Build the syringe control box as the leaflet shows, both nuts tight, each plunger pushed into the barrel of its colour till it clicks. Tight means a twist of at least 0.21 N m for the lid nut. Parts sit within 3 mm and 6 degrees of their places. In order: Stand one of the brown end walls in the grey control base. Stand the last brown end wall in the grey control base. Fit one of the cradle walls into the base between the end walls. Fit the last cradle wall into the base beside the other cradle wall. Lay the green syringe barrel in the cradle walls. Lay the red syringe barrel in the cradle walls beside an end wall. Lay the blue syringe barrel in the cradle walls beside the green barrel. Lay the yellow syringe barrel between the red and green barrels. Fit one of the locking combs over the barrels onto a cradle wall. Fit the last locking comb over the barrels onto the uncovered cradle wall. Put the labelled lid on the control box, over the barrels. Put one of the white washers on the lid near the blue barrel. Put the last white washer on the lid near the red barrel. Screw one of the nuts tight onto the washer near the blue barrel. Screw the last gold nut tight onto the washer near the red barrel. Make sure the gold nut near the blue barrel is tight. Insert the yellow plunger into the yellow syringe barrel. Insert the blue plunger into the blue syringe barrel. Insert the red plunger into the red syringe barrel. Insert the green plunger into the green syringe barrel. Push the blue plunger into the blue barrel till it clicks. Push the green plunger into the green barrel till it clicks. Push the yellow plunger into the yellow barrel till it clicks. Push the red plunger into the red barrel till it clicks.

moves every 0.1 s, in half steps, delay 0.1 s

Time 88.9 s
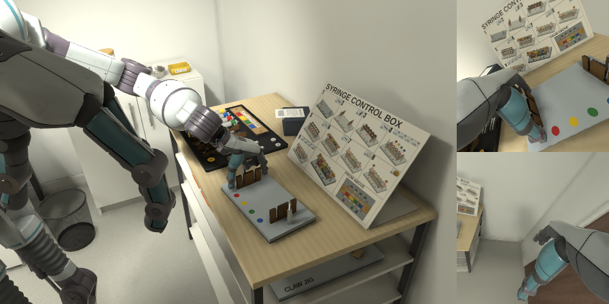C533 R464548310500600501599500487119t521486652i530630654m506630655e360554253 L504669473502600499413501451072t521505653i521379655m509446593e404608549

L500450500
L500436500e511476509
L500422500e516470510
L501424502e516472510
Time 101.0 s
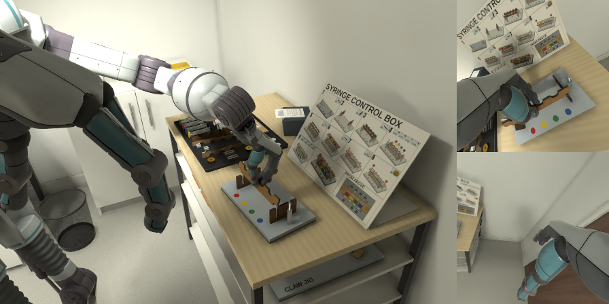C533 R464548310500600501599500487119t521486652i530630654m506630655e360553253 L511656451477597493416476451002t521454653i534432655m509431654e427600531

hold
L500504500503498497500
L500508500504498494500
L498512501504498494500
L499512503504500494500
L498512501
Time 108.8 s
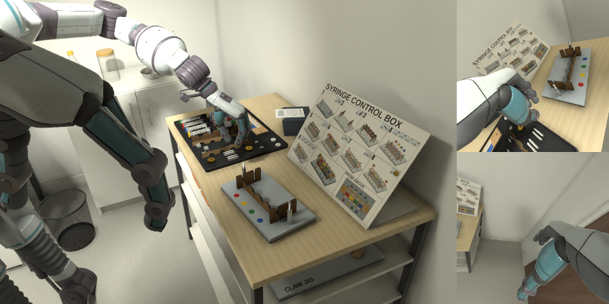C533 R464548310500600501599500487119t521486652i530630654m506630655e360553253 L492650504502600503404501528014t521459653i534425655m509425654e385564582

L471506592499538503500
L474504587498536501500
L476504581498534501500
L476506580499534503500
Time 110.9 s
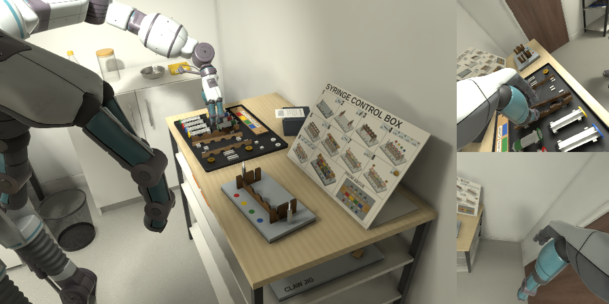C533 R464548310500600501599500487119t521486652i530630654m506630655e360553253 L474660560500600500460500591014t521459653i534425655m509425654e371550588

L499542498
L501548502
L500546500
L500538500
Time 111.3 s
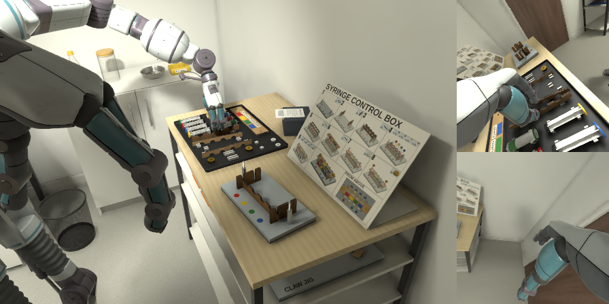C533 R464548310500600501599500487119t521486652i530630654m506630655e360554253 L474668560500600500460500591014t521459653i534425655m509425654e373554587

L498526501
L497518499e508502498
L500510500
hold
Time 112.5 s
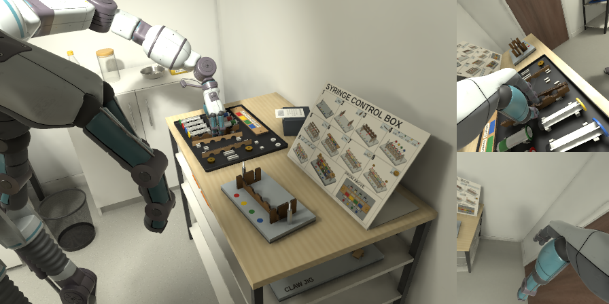C533 R464548310500600501599500487119t521486652i530630654m506630655e360554253 L474674559500600500460500591004t521454654i534430655m509430655e375557586

Lt501495498i499501499m500501499
Lt501490498i499501499m500501499
Lt501487497i499502498m500504499
Li499504498
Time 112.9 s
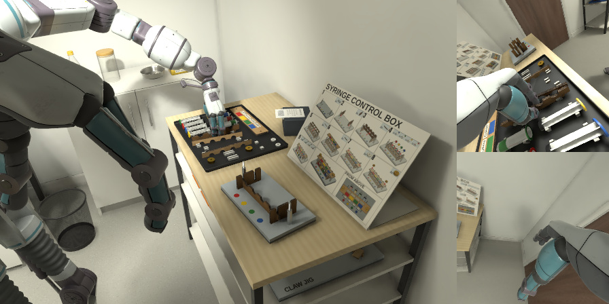C533 R464548310500600501599500487119t521486652i530630654m506630655e360554253 L474674559500600500460500591003t521454653i534431655m509431654e375557586

Lt501491497i499505498m499505498
hold
hold
hold
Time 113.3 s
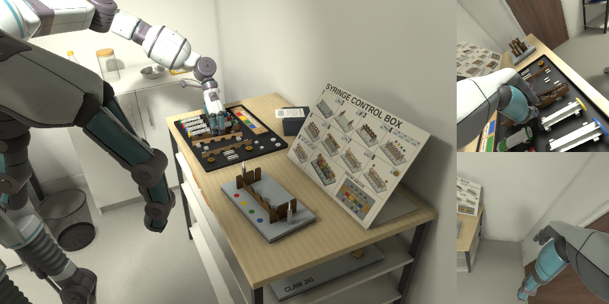C533 R464548310500600501599500487119t521486652i530630654m506630655e360554253 L474674560500600500460500591002t521453653i534431655m509431655e375557586

hold
L500490500
L500480500
L500470500
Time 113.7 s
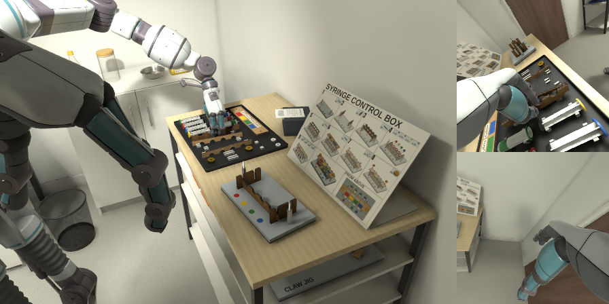C533 R464548310500600501599500487119t521486652i530630654m506630655e360554253 L474673560500600500460500591002t521453653i534431655m509431655e375557586

L500462500
L500442500
L501424497500498500500
L508414479499490498500
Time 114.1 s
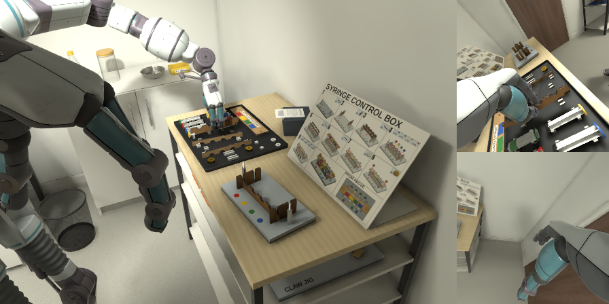C533 R464548310500600501599500487119t521486652i530630654m506630655e360554253 L474663559500600500459500591002t521453653i534431655m509431654e372552588

L518418458501480497500
L525448435501472497500
L533476422501466496500
L536496417503462495500
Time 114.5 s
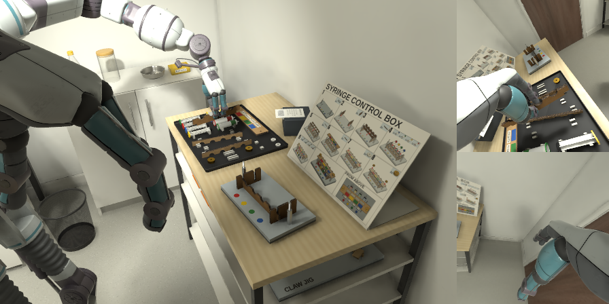C533 R463548310500600501599500487119t521486652i530630654m506630655e360553253 L478649549502600502445499584002t521453653i534431655m509431654e367545589

L536498419503462495500
L533498422502466493500
L531496427500468494500
L529498427500468494500
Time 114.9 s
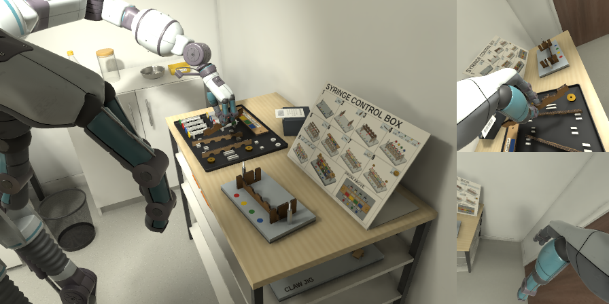C533 R464548310500600500599500487119t521486652i530630654m506630655e360554253 L485649533504600505425500567002t521453653i534431655m509431654e370547589

L529498427502468493500
L530500425502468493500
L534498424501466491500
L536500419501462491500
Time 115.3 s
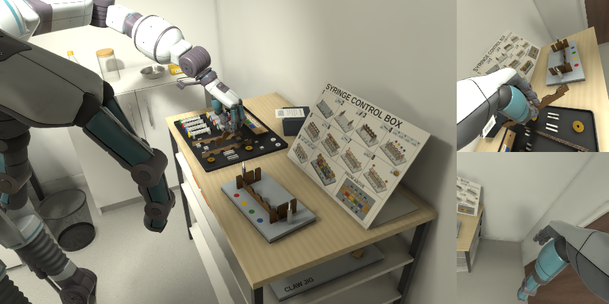C533 R464548310500600500599500487119t521486652i530630654m506630655e360554253 L492648518507600506412503547002t521453653i534431655m509431654e375553587

L538498416501460491500
L537498414501462491500
L538498416501462491500
L537500414501462491500
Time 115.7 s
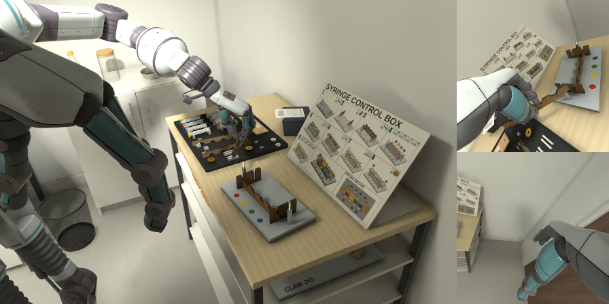C533 R464548310500600500599500487119t521486652i530630654m506630655e360554253 L500647500511599508403508521002t521453653i534431655m509431654e386566581

L537500414501460491500
L535500415501462491500
L537500414501462489500
L537500414501462489500
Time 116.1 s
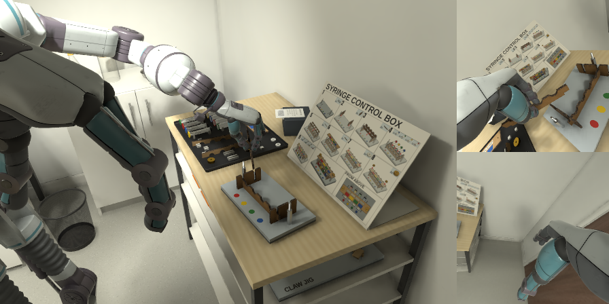C533 R464548310500600500599500487119t521486652i530630654m506630655e360554253 L507647483514598511401515494002t521453653i534431655m509431654e399584568

L535500415501462491500
L535502415501462491500e572564392
L533506415501462491500e568556387
L532512424501466491500e557550393
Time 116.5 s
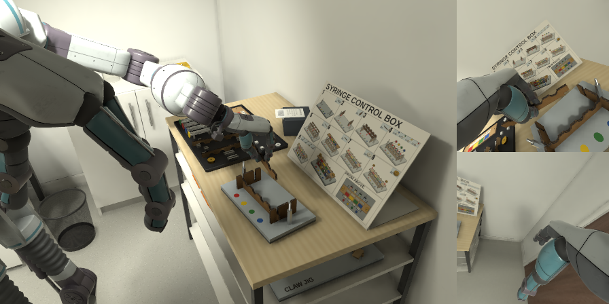C533 R464548310500600500599500487119t521486652i530630654m506630655e360554253 L515646465518597514408521467002t521453653i534431655m509431654e414599548

L522530446500476494500e534540419
L511544469501488497500t500492498
L503538491502494499500
L499528498
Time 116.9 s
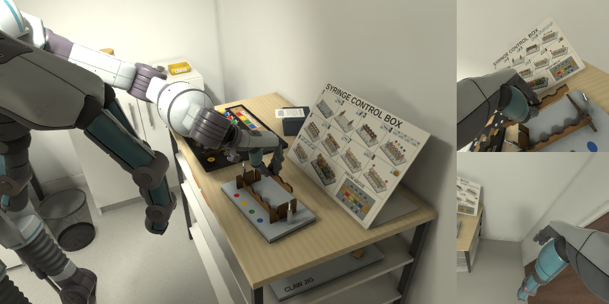C533 R464549310500600500599500487119t521486652i530630654m506630655e360553253 L519652455519597516415524454002t521453653i534431655m509431654e421607531

L498516501
L499510498
L500504500
L500502500
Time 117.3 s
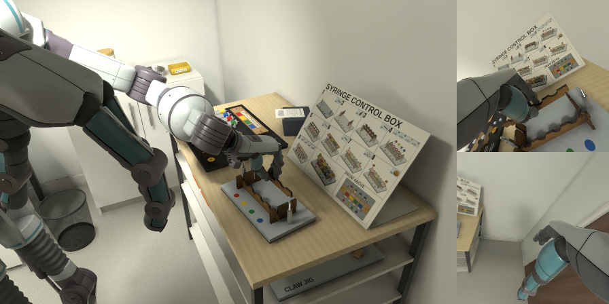C533 R464548310500600500599500487119t521486652i530630654m506630655e360553253 L519655456519597517415525453002t521453653i534431655m509431654e421609530

hold
hold
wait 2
L500506500503500497500
L500510500505500496500
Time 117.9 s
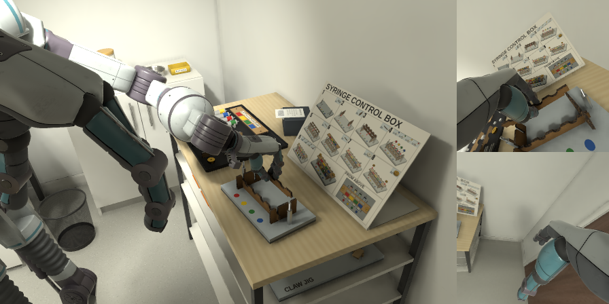C533 R464548310500600501599500487119t521486652i530630654m506630655e360553253 L519655456519597517415525453002t521453653i534431655m509431654e421609530

L500516500506500498500
L500514500506500498500
L499514498
L500510500
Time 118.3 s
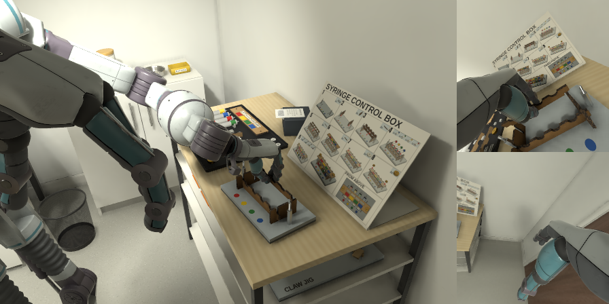C533 R464548310500600500599500487119t521486652i530630654m506630655e360553253 L519658456521596520416528454002t521453653i534431655m509431654e421610529

L500506500
L498504501
L497504499
L497502499
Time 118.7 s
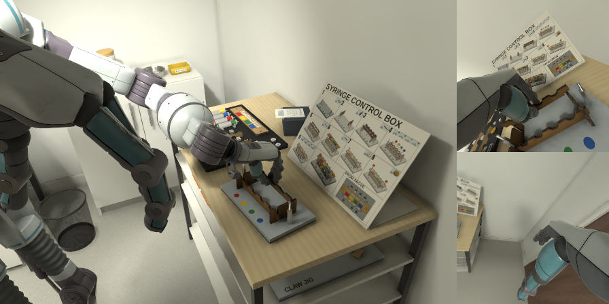C533 R464548310500600501599500487119t521486652i530630654m506630655e360553253 L519659456521596521416528454002t521453653i534431655m509431654e420611528

hold
L497500499
L497502499
L497502499498500501500
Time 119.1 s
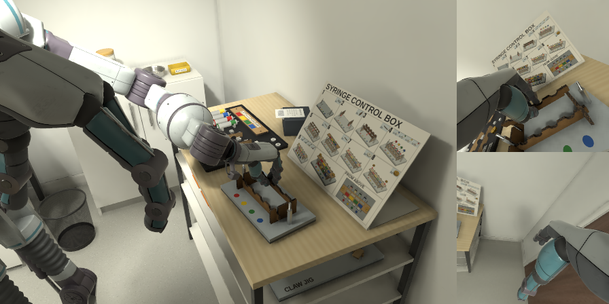C533 R464548310500600501599500487119t521486652i530630654m506630655e360553253 L519660455521596521416528454002t521453653i534431655m509431654e420611528

L503502501493498511500
L508500506489498523500
L513502506484498528500e515484499
L512504504484498528500
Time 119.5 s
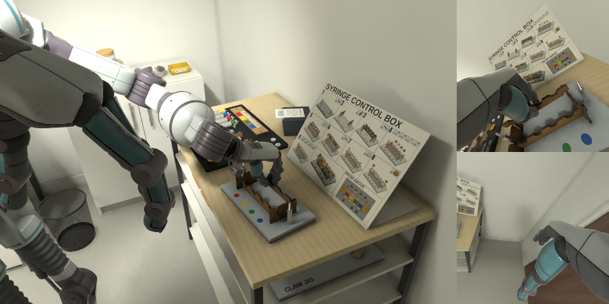C533 R464548310500600501599500487119t521486652i530630654m506630655e360553253 L519660456513598517414520452002t521453653i534431655m509431654e421611528

L508506504489500518500
L503508501
hold
L498502501
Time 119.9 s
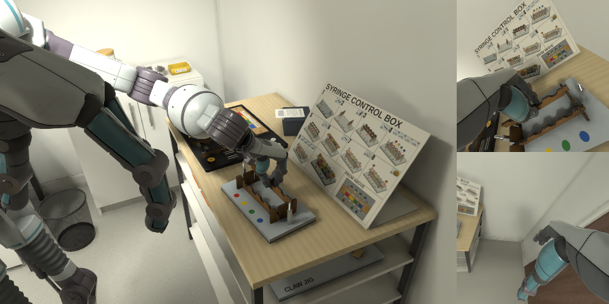C533 R464549310500600500599500487119t521486652i530630654m506630655e360553253 L520662456500600509413504451002t521453653i534431655m509431654e423609527

hold
hold
hold
hold
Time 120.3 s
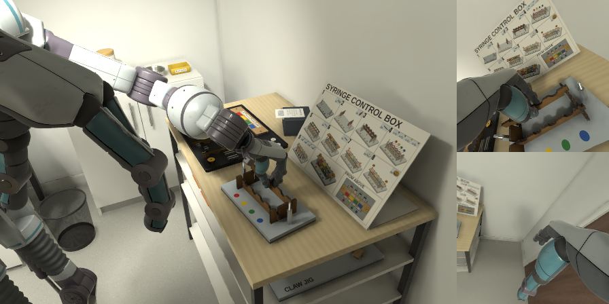C533 R464548310500600501599500487119t521486652i530630654m506630655e360553253 L520662456500600509413505451002t521453653i534431655m509431654e422609528

L502510499501498502500
L502520499
L501524497501500502500
L500522500
L500518500
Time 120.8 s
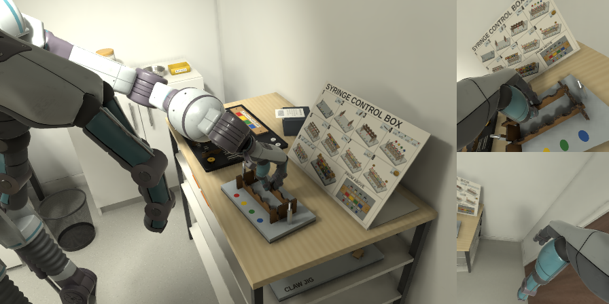C533 R464548310500600500599500487119t521486652i530630654m506630655e360553253 L520665456499600510413504450002t521453653i534431655m509431654e422610526

L500514500
L501508497
L501504497
L503504495
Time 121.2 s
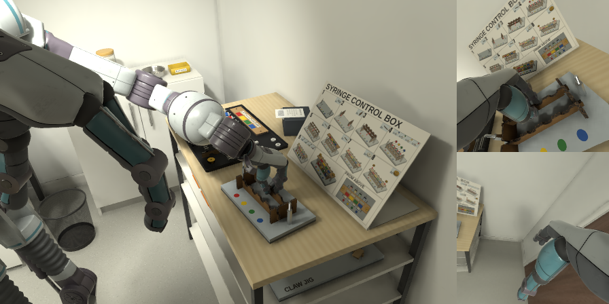C533 R464548310500600500599500487119t521486652i530630654m506630655e360553253 L520668456499600510413504451002t521453653i534431655m509431654e422611526

L503504497498500501500
L501504497497500499500
L499504503495500497500
L499506503495500497500
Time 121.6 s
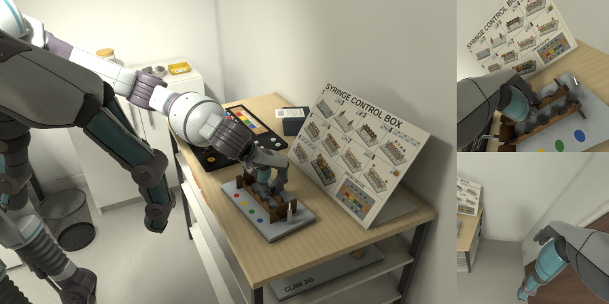C533 R464548310500600501599500487119t521486652i530630654m506630655e360553253 L520669455499600509413503451002t521453653i534431655m509431654e422612525

L499506504495500497500
L499506503
L498506501
hold
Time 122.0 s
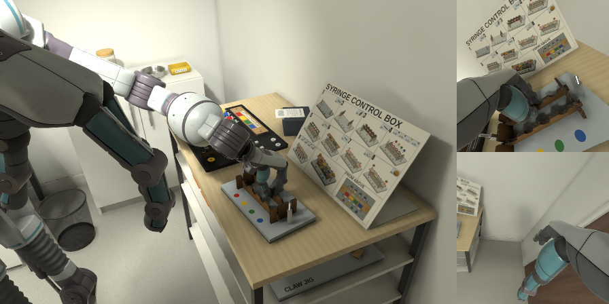C533 R464548310500600501599500487119t521486652i530630654m506630655e360553253 L520671456500600505413503450002t521453653i534431655m509431654e420613527

hold
hold
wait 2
Lt501496499i499503499m500503499
Lt500501500i500501500m500501500
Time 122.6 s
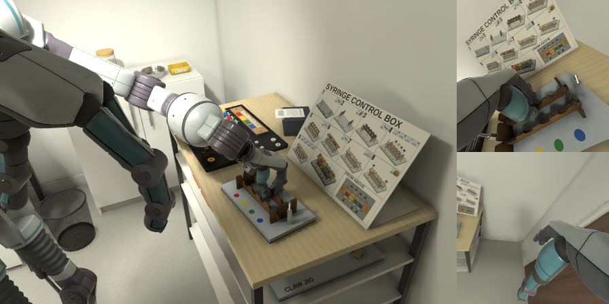C533 R464548310500600501599500487119t521486652i530630654m506630655e360553253 L520671456500600505413503451002t521453653i534431655m509431654e420613527

Li500499500m500499500
Li500499500
Lt500501500i500498500m500498500
hold
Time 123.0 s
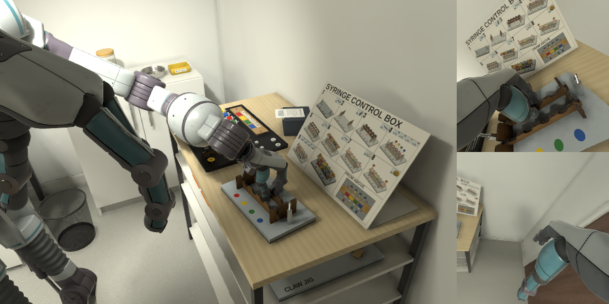C533 R464548310500600501599500487119t521486652i530630654m506630655e360553253 L520671456500600505413503451005t521455653i534430655m509430655e420613527

Lt500505500i500496500m500495500
Lt500503500i500496500
hold
Lt501500500m500499500
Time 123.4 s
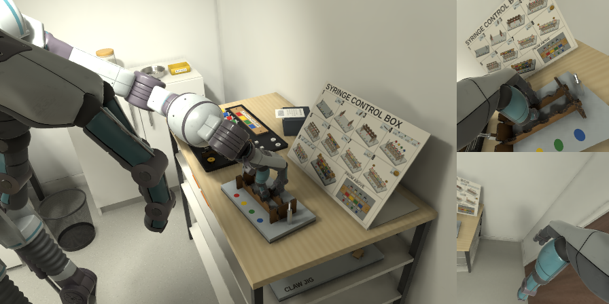C533 R464548310500600501599500487119t521486652i530630654m506630655e360553253 L520671455500600505413503451012t520459653i534427655m509426655e420613527

Lt501500500
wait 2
L500488500t500503500i500497500m500497500
L500474500t500506500i500494500m500494500
L500458500t500509500i500491500m500491500e509482510
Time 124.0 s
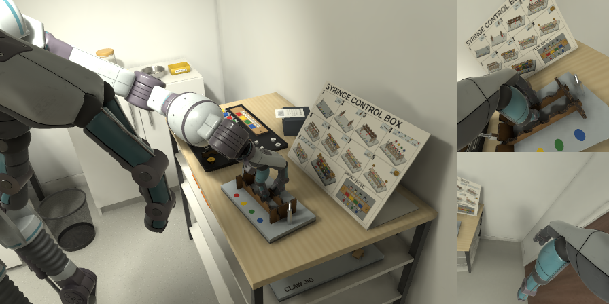C533 R464548310500600501599500487119t521486652i530630654m506630655e360554253 L520669455501600505413503451016t521460653i534424655m509424655e420613527

L499446503t500511500i500489500m500490500e512476511
L498422507t500512500i500489500m500489500e514472517
L497406516t500512500i500489500m500489500e512468523
L485428549t500512500i500489500m500489500e491468549
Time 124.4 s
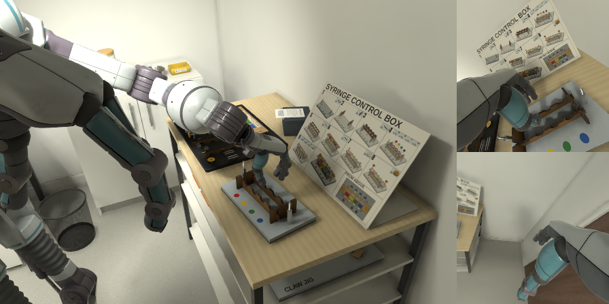C533 R464548310500600501599500487119t521486652i530630654m506630655e360553253 L520656456501600505413504451042t521473653i534411655m509411655e422608529

L478456585498502501500t500511500i500489500m500489500e464466577
L468486607t500511500i500489500m500489500e444468592
L466498614498502501500t500511500i500489500m500489500e436466593
L466506614498502501500t500512500i500489500m500489500e431462592
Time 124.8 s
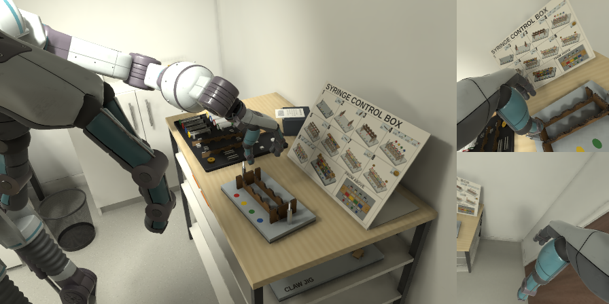C533 R464548310500600501599500487119t521486652i530630654m506630655e360553253 L515648474501600505413503452069t521487653i534397655m509397655e416601543

L468506614498504501500t500510500i500490500m500490500
L467506612
L468504614498502501500
L468504614498502501500
